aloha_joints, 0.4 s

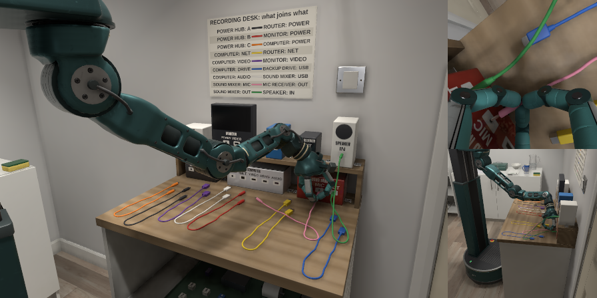R joints 2 50 51 -41 -64 -133, 700 -118 27, 12 -22 -97, -70 68 -24, 5, tips 0 -11 137, 8 5 136, -10 6 138. Torso joints 580. Base. Camera -96 -536 430, 66 70 -26, 72 -69 -2
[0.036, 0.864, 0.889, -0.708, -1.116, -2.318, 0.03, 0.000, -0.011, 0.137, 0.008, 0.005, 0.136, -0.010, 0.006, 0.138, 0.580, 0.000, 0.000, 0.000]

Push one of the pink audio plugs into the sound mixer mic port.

[0.033, 0.867, 0.895, -0.711, -1.114, -2.314, 0.00, 0.000, -0.003, 0.131, 0.001, 0.001, 0.130, 0.002, -0.001, 0.129, 0.580, 0.000, 0.000, 0.001]
